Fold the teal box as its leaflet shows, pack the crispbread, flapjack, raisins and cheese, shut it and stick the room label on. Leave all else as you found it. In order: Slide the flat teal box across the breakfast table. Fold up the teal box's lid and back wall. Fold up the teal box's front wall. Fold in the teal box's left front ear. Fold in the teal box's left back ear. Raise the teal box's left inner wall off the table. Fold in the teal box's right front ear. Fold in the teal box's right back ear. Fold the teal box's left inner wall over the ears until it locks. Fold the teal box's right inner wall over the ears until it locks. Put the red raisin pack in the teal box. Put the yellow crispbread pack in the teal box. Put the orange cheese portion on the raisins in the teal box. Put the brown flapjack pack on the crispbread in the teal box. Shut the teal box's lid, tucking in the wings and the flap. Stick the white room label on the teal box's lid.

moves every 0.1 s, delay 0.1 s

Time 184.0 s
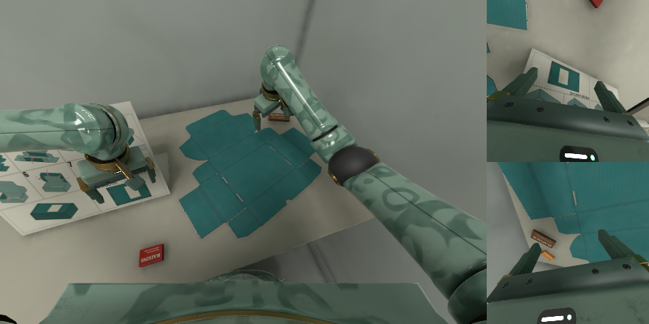C555 R524605368511596525422524442110e557579300 L421605300472596495424475440110e371535274 E500554

R500510499e500522505 L500512499501500500500e497515502
R500503499501500500500
hold
hold
L500500499
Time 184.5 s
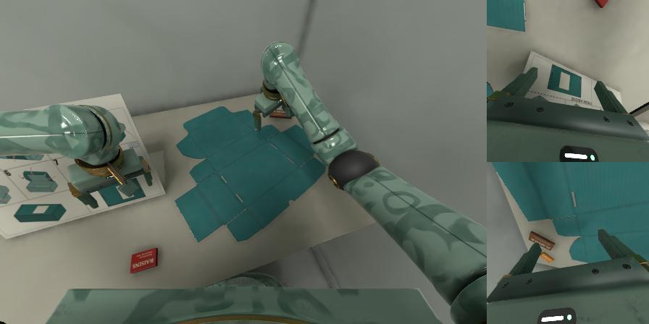C555 R524602366511596526422524442110e557579299 L421603298473596496424476440110e371534272 E500554

hold
R501501501500500500460 L502501501500500500460
R509507507500500500460 L516506508500500500460
R517514515500500500460 L532512517500500500460
R523520520500500500460 L542516522500500500460
